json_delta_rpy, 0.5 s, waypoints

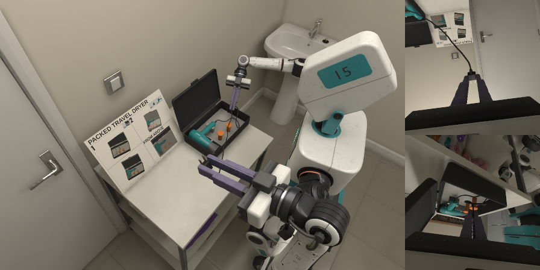R 487 -233 104, -13 79 -60, -99 -16 0, 3. L 335 451 603, 95 -19 -24, 20 98 1, 23. Base. Camera 220 748 1106, 26 -57 -78, -90 -43 2

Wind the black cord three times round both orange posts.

{"right": {"position": {"x": -6.3, "y": 2.5, "z": 0.7}, "rotation": {"roll": -1.2, "pitch": -0.3, "yaw": -1.0}, "grip": 0.00}, "left": {"position": {"x": 7.7, "y": 7.4, "z": -1.0}, "rotation": {"roll": 0.0, "pitch": -0.1, "yaw": 0.1}, "grip": 0.00}}
